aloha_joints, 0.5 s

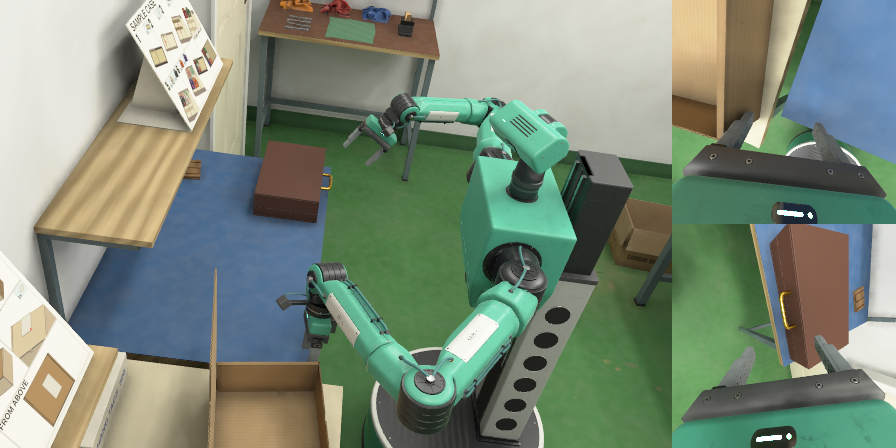R joints 107 101 -94 134 -98 68 -58, 448 -440 935, 57 11 -81, 82 1 58, 88. L joints 89 59 -92 118 76 -99 68, 519 329 829, 8 27 -96, 17 -95 -25, 88. Torso joints 491. Base. Camera 537 1350 2007, -2 -79 -61, -99 -7 13
[1.546, 1.024, -1.598, 2.059, 1.329, -1.727, 1.180, 0.80, 1.861, 1.771, -1.642, 2.346, -1.710, 1.190, -1.006, 0.80, 0.491, 0.000, 0.000, 0.000]

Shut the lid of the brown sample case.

[1.564, 1.060, -1.623, 2.097, 1.325, -1.709, 1.146, 0.80, 1.860, 1.771, -1.642, 2.346, -1.711, 1.190, -1.005, 0.80, 0.491, 0.000, 0.000, 0.000]
